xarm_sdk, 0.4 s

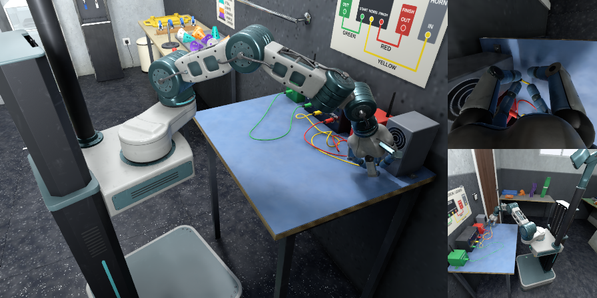R 572 -404 43, 48 -12 -87, -41 85 -34, 25, tips 0 -16 157, 26 0 158, 0 27 158, -16 0 156. Base. Camera -184 -718 614, 47 67 -58, 80 -60 -4
arm.set_servo_cartesian([572.1, -403.9, 43.4, -158.6, 20.7, -146.2])
arm.set_gripper_position(130)
arm.move_thumb(0.0, -16.1, 156.9)
arm.move_index(26.4, 0.0, 157.7)
arm.move_middle(0.0, 27.5, 158.1)
arm.move_ring(-15.9, 0.0, 156.3)
base.move(0.0, 0.0, 0.0)

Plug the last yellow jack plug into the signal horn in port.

arm.set_servo_cartesian([584.7, -404.6, 44.3, -157.8, 20.9, -145.6])
arm.set_gripper_position(129)
arm.move_thumb(0.0, -17.2, 157.9)
arm.move_index(26.3, 0.0, 157.8)
arm.move_middle(0.0, 26.7, 157.7)
arm.move_ring(-18.5, 0.0, 157.8)
